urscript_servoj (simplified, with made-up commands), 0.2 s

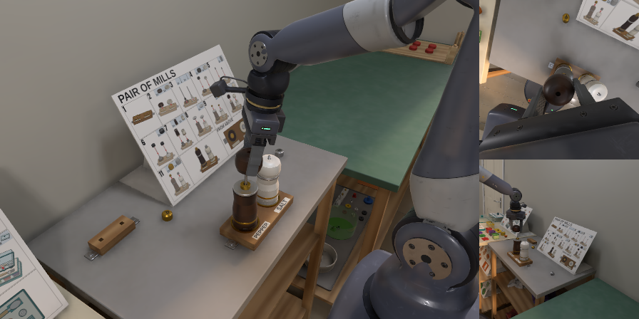R joints 12 13 103 9 59 123, 419 -43 204, 12 11 -99, 65 -76 -1, 55. Torso joints 532. Base. Camera 95 489 648, 45 -68 -58, -83 -55 1
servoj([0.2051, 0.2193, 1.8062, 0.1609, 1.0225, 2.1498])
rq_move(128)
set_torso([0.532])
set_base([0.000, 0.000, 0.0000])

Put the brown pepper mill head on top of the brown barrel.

servoj([0.2133, 0.2519, 1.7925, 0.1630, 1.0023, 2.1383])
rq_move(150)
set_base([0.000, 0.000, 0.0001])
